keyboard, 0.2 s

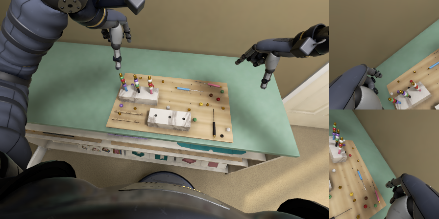R 275 345 339, -7 100 -3, -45 0 89, 71, tips 15 -12 123, 15 104 124, 6 44 75, -10 40 66, -21 39 60. L -120 284 364, 0 100 0, -14 0 -99, 71, tips 15 12 123, 15 -105 124, 6 -44 74, -10 -40 66, -21 -39 60. Base. Head 8 60. Camera 611, 0 86 50, 100 0 0

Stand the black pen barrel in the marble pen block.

R> a2 f9 s3 q2 x18 thumb 0 10 1 index 0 -10 1 L> x20 thumb 0 -8 0 index 0 12 -4
